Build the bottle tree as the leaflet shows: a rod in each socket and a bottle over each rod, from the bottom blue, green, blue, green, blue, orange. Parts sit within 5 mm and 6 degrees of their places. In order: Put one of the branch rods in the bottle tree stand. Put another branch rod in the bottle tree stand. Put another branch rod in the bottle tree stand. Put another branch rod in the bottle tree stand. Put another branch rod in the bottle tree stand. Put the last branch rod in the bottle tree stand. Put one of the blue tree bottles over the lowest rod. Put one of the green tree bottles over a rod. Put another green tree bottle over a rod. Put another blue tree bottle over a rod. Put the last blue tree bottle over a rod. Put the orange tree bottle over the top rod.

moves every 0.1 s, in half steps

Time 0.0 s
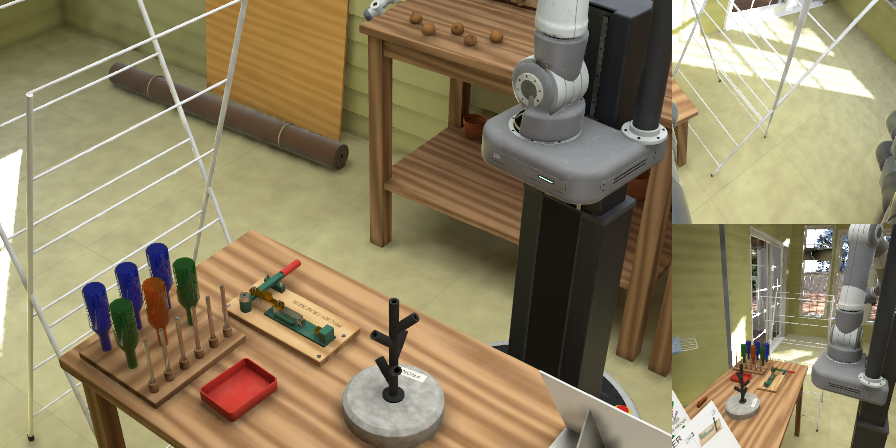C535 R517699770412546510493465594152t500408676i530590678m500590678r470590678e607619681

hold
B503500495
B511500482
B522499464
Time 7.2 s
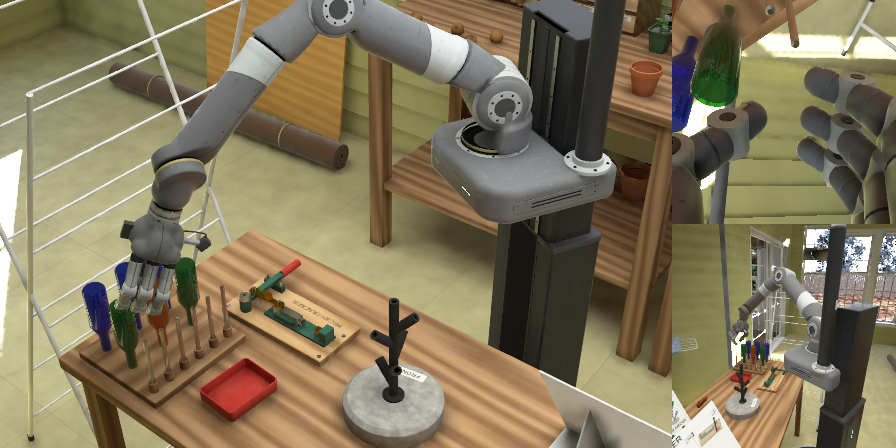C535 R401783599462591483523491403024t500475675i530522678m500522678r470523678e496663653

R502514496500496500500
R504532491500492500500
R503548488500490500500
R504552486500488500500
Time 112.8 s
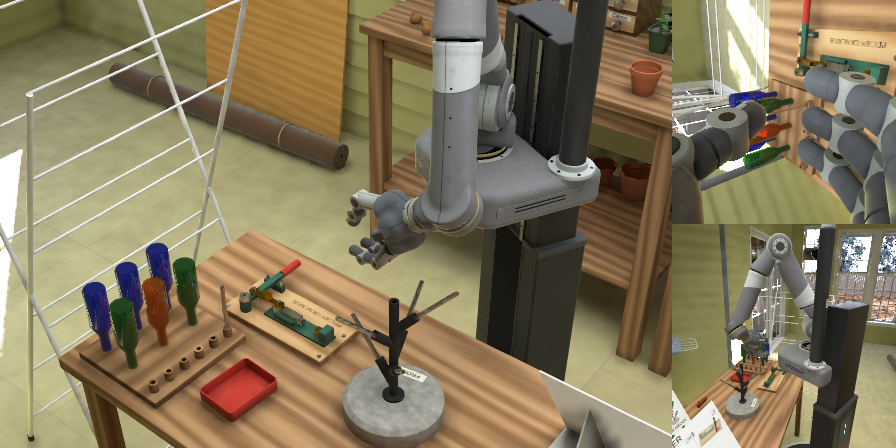C535 R508760615449560561544580458026t500474676i530523678m500523678r470523678e550631620

R465500528490532517500
R465500528490532517500
R465500528490530517500
R466502527489530519500
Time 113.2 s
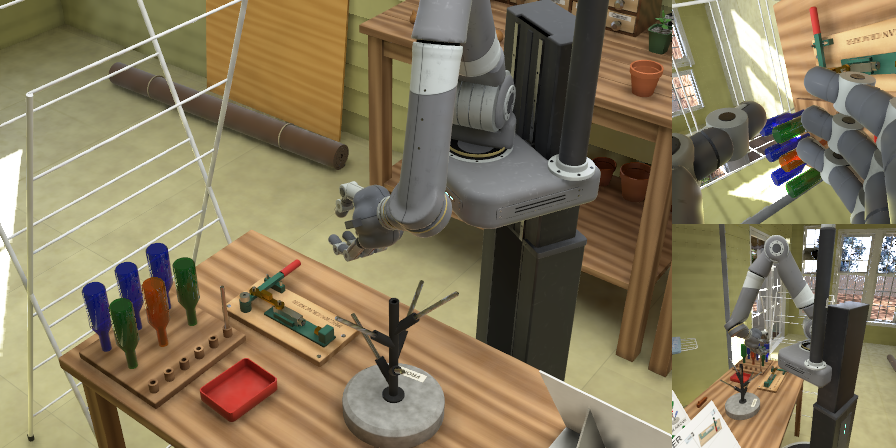C535 R500760622457559568521580444026t500474676i530523678m500523678r470523678e546632619

R467504525489532519500
R466506522490532517500
R463510519490530517500
R464512517490530517500
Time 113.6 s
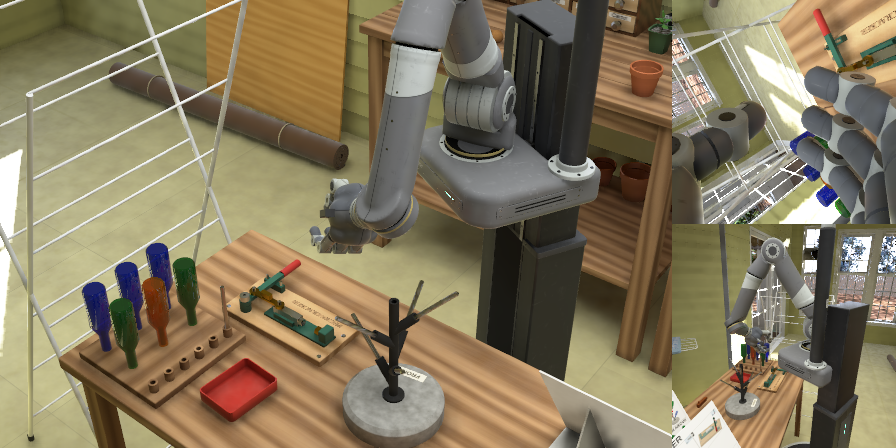C535 R493761627466559573495577436026t500474676i530523678m500523678r470523678e541635618

R466514513490530517500
R462514512488530517500
R461518509488530517500
R462520507490532517500
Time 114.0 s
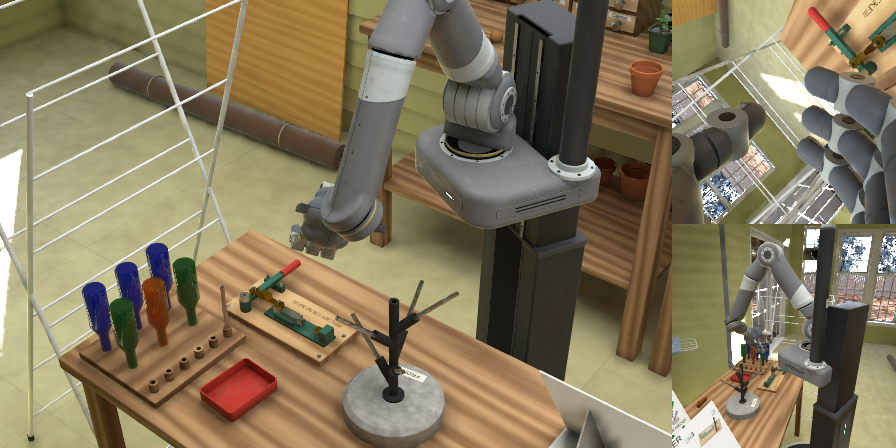C535 R485765629476561575469569434026t500474676i530523678m500523678r470523678e534638616

R463522503490532517500
R462522503488530517500
R461522504488530517500
R461524504490530517500
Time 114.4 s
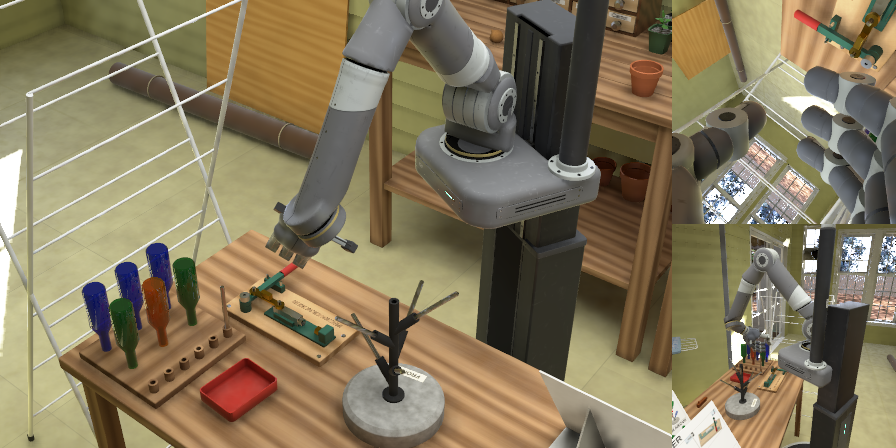C535 R476770630486564575445559440026t500474676i530523678m500523678r470523678e527643614

R462524503489530519500
R462524503487530518500
R463522503488530517500
R461522504488530517500
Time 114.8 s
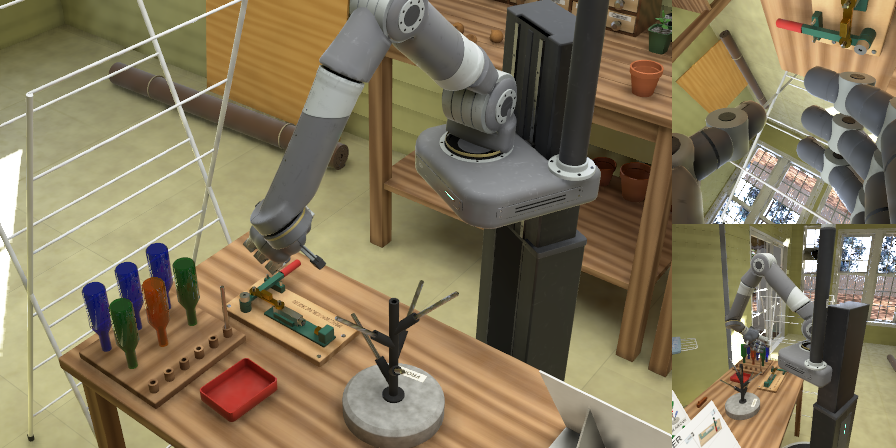C535 R468775631495569572425545452026t500474676i530523678m500523678r470523678e520648614

R461524504490532517500
R463524503489532519500
R463524503487530518500
R463522505488530517500
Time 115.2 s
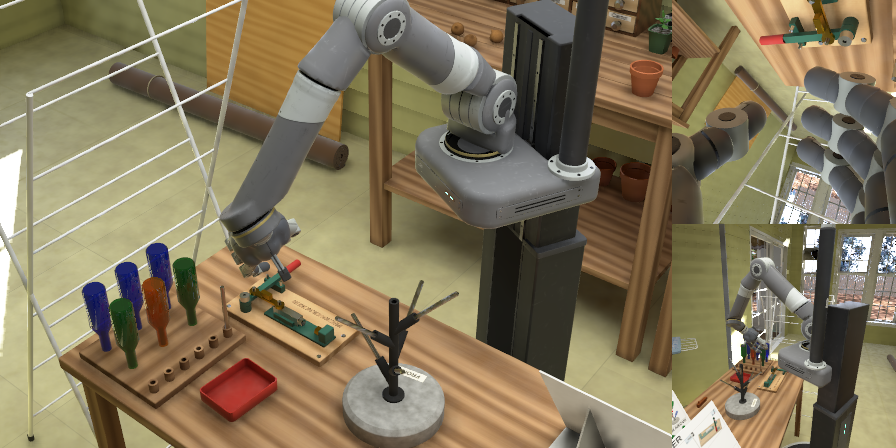C535 R460781631502574567410531469026t500474676i530523678m500523678r470523678e513652615

R463522505488530517500
R461522504487530518500
R463522503489530519500
R463522503489532519500
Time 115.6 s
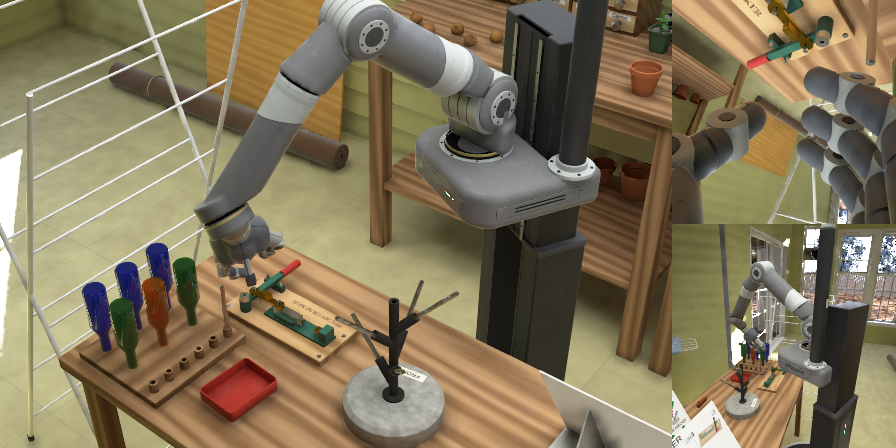C535 R452786632507580560402516490026t500474676i530523678m500523678r470523678e507656616

R463524503488530517500
R463524505488530517500
R463524505487532518500
R463522505487532518500
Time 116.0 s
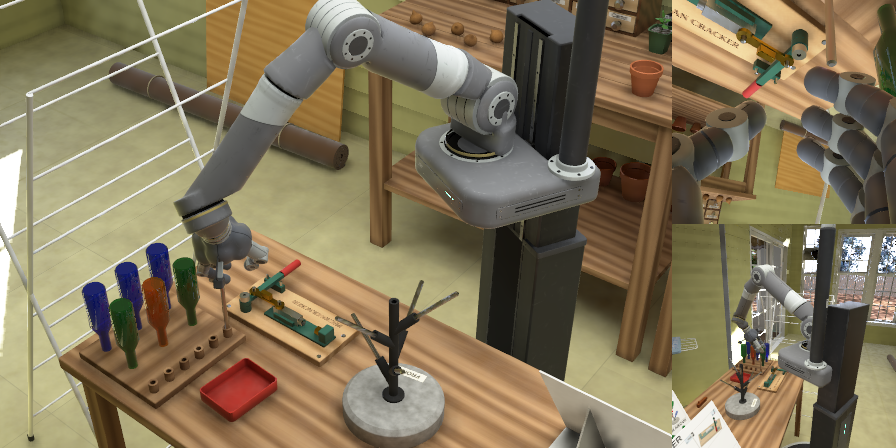C535 R443791633510585551401503514026t500474676i530523678m500523678r470523678e501661619

R465520504490528517500
R472520505491524516500
R475516502492520514500
R479512504493518510500
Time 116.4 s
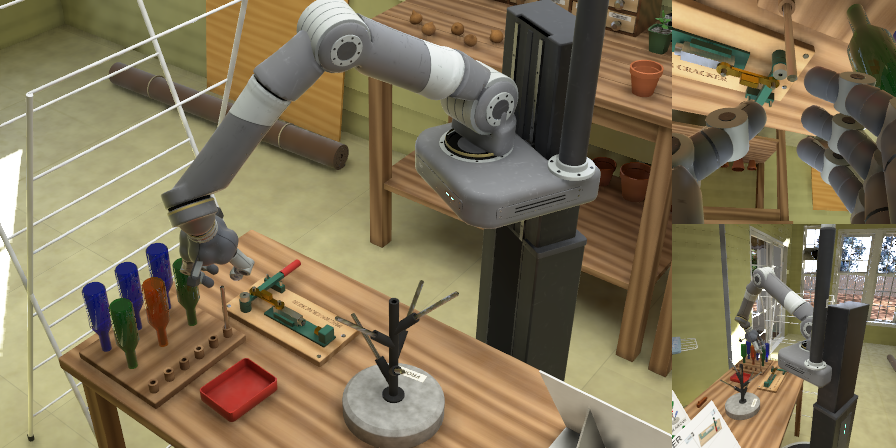C535 R437796634509590543406493533026t500474676i530523678m500523678r470523678e497663622

R487508501495512506500
R494504499
hold
hold
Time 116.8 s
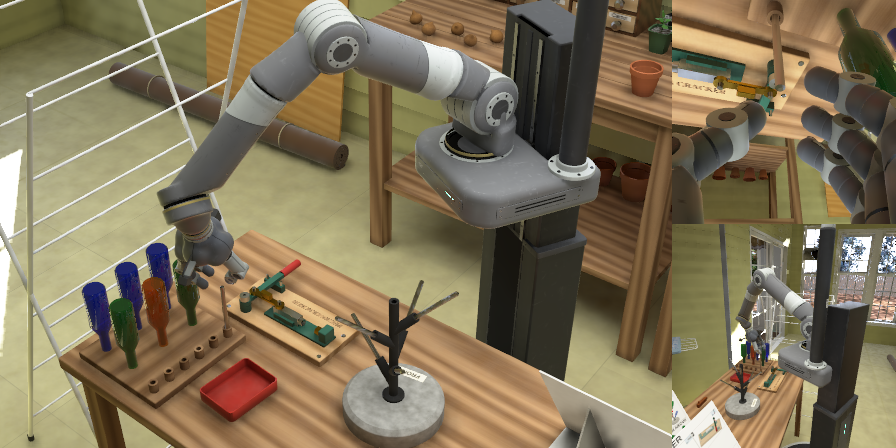C535 R435797634509591541408491538026t500474676i530523678m500523678r470523678e496664622

R501524503499500502500
R501552503
R501566503500502500500
R500566500t500504500i500496500m500496500r500495500
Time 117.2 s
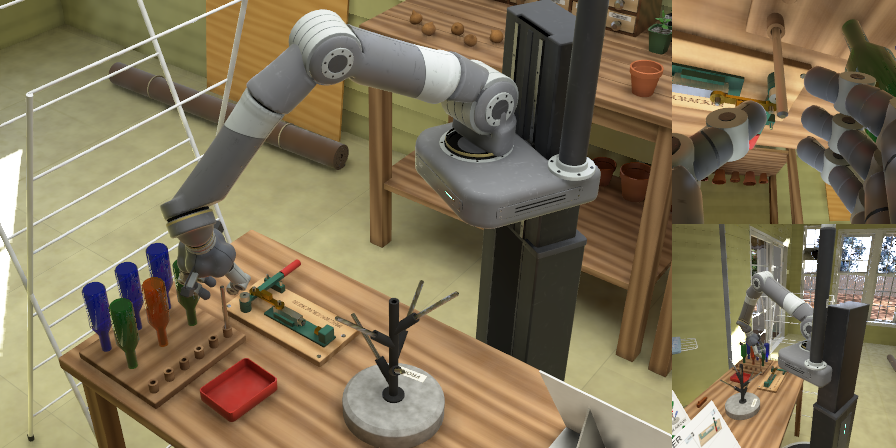C535 R435806634509591541408491539026t500474676i530523678m500523678r470523678e493670621

R502560501i500495500m500495500
R502548501t500504500i500495500r500495500
R502526501t500504500i500495500m500495500r500494500
Rt500504500i500495500m500495500r500495500
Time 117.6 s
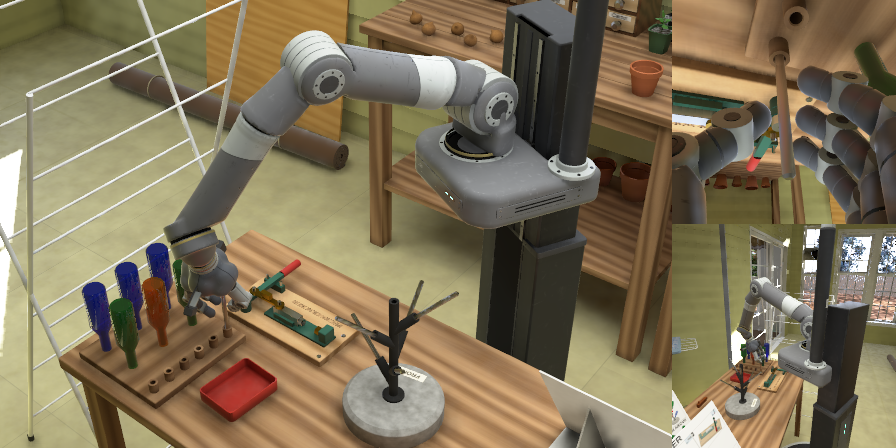C535 R435817634509591541408491539017t500479676i530517678m500518678r470517678e490677619

Rt500504500i500495500m500495500r500494500
R500500500t500504500i500495500m500495500r500494500
Rt500504500i500495500m500495500r500494500
R500500500t500504500i500495500m500495500r500495500
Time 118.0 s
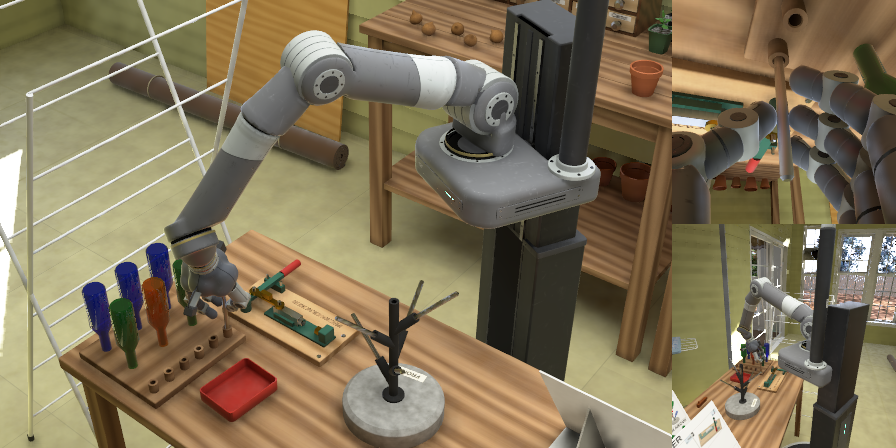C535 R435817634508591541408491539007t500483676i530512678m500513678r470510678e490677619

Rt500499500i500499500m500499500r500499500
Rt500503499i500499499m500498499r500499499
Rt500506497i500498498m500496498r500497498
Rt500509496i500497498m500495498r500496498
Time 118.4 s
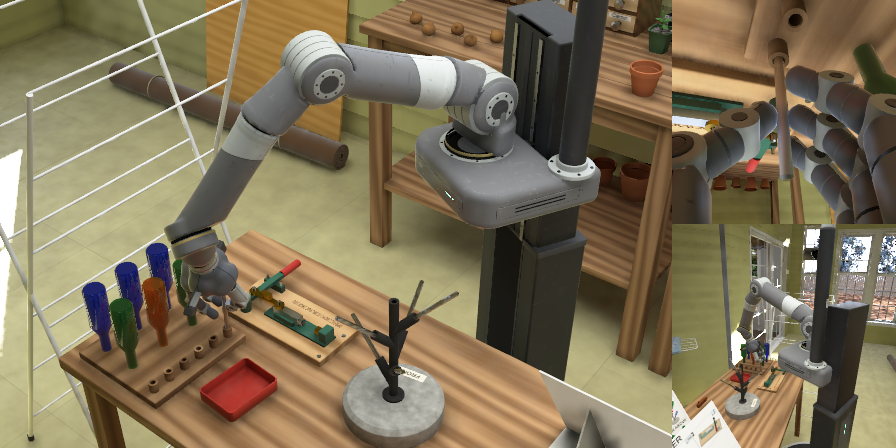C535 R435817634508591541408491539006t500484675i530509677m500512678r470507678e490677619

hold
Ri500497499m500494497
R500496500i500498500m500493497
R500476500t500506498
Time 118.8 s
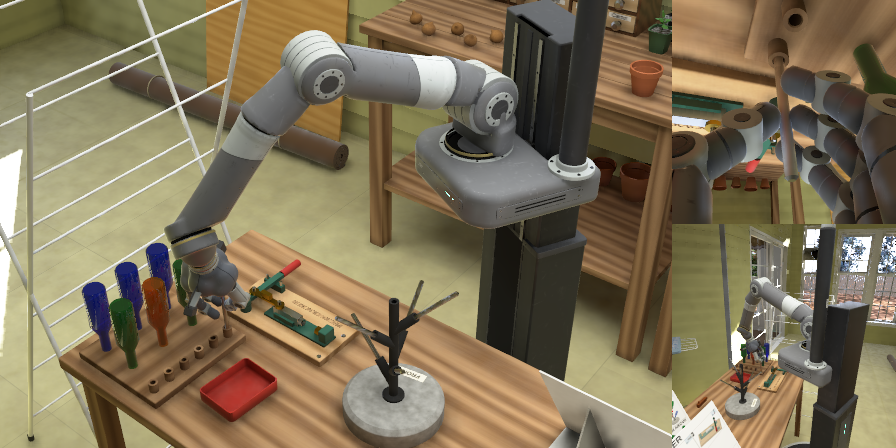C535 R435816634508591541408491539004t500486674i530506676m500513678r470504676e490677619

R503452499500498500500
R521436487499492502500r500499500
R542432475500486500500m500492497
R560436463500480500500
